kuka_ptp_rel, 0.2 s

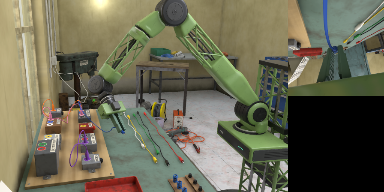R joints -3 41 101 45 71 31, 778 194 927, -36 65 -67, -84 -54 -7, 10. Torso joints 550. Base. Camera 882 1216 1374, -18 -95 -27, -98 18 2

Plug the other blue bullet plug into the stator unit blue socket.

PTP_REL {A1 0.18, A2 -1.19, A3 -4.16, A4 -6.39, A5 -1.68, A6 2.36}
GRIP(0.0)
